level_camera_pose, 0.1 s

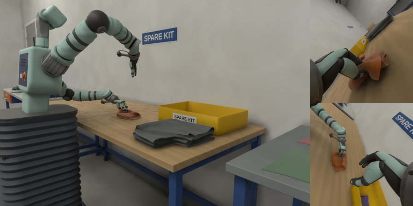R -127 48 1339, 0 100 9, 1 -9 100, 47, tips 13 10 105, 18 69 105, 4 69 105. L -217 315 1561, 39 87 -28, -74 48 47, 1, tips 7 -28 104, 18 -39 104, 2 -44 108. Base. Camera 349, 0 16 99, 100 0 0
R468512585500600509501491600047t500500500i500500500m500500500 L446579640539587472426548547001t500500500i500500500m500500500 B500500500

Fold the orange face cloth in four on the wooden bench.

L445579641539588472426548547000t509467484i496521487m502517490
